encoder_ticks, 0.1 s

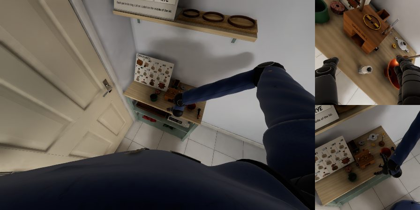R joints 75 26 -123 115 -58 -70 -122, 652 -108 74, 65 -7 -76, 32 -88 35, 152, tips 0 -92 177, 15 91 178, -15 90 178. Torso joints 930. Base. Camera 125 4 930, 51 7 -86, 13 -99 0
2896,2347,643,3355,1384,1256,664,152,0,-92,177,15,91,178,-15,90,178,930,0,0,2048

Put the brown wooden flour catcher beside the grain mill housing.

2895,2352,666,3366,1334,1257,693,152,0,-92,176,15,91,178,-15,90,178,930,0,0,2048
